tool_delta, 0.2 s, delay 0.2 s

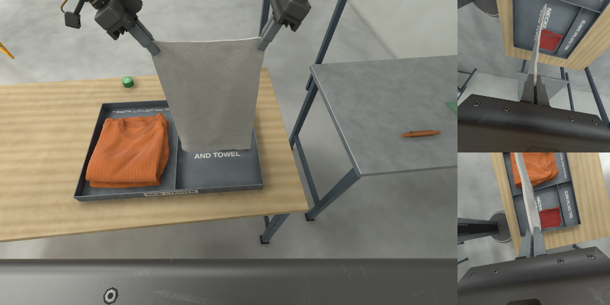R 79 313 499, -42 91 -2, -7 0 100, 3. L -173 312 481, 48 88 4, -7 0 100, 3. Base. Head 0 58. Camera 819, 0 85 53, 100 0 0

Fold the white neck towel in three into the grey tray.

R500500500500500500497 L500500500500500500497
